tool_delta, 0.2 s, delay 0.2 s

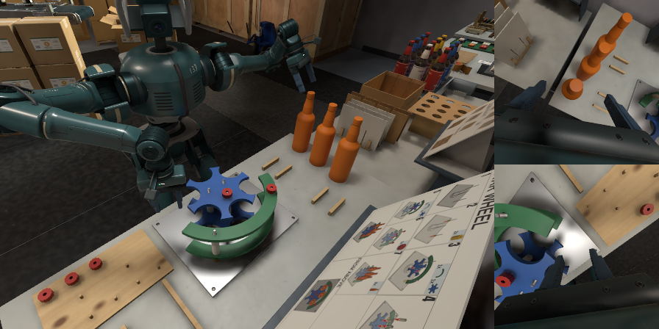R -195 559 467, 0 100 0, -96 0 -27, 48. L 252 421 983, 45 85 -27, -51 0 -86, 110. Base. Camera 724, 2 65 76, 100 -3 0

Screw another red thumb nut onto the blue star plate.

R515599531500500421500 L500500500
